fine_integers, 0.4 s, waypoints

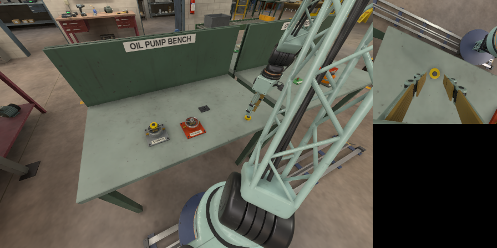R 436 -456 77, 0 2 -100, -29 96 1, 60. Base. Camera 51 179 636, 60 -26 -76, -40 -92 0
43559,-45603,7735,-4541,31038,248,6019,0,0,0

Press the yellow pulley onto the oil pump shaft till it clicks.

43493,-45644,6389,-4559,31080,-2,6019,1,-3,0
